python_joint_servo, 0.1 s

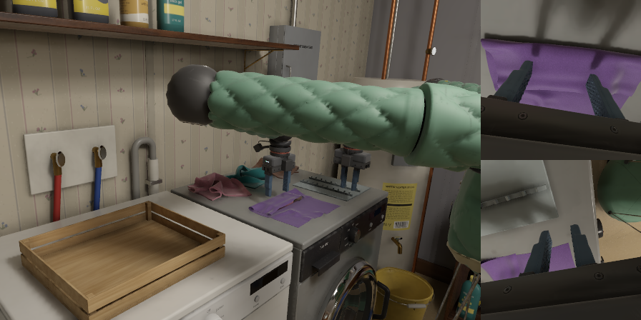R joints 95 54 -106 136 -98 79 -6, 531 -178 62, 0 0 -100, -100 3 0, 28. L joints 96 30 -107 110 90 -75 73, 693 12 48, 0 0 -100, -11 -99 0, 75. Torso joints 654. Base. Camera 35 944 449, 64 -72 -26, -74 -67 4
right.servo_j([1.654, 0.935, -1.855, 2.370, -1.705, 1.387, -0.103])
right.gripper.move(0.028)
left.servo_j([1.673, 0.517, -1.869, 1.913, 1.566, -1.310, 1.270])
left.gripper.move(0.075)
torso.move(0.654)
base.move(0.000, 0.000, 0.000)

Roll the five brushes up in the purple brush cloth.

right.servo_j([1.653, 0.927, -1.853, 2.367, -1.705, 1.387, -0.099])
left.servo_j([1.675, 0.533, -1.869, 1.936, 1.562, -1.313, 1.191])
left.gripper.move(0.068)
